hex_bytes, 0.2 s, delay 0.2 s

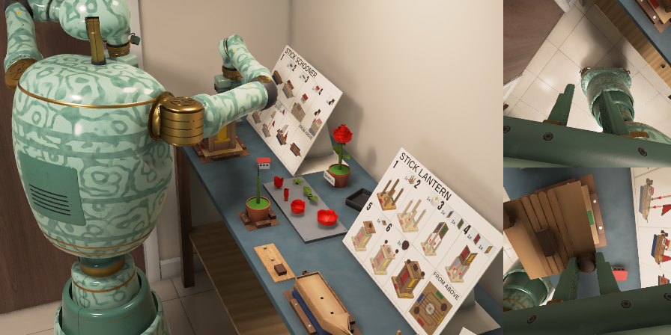R -56 993 2016, -1 100 0, 95 1 32, 24. L -390 898 1964, 1 100 1, 76 0 -65, 36. Base. Camera 1143, 0 51 86, 100 0 0

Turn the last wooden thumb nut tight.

8098087F9800800800ABF800800800800800800AC7800800800
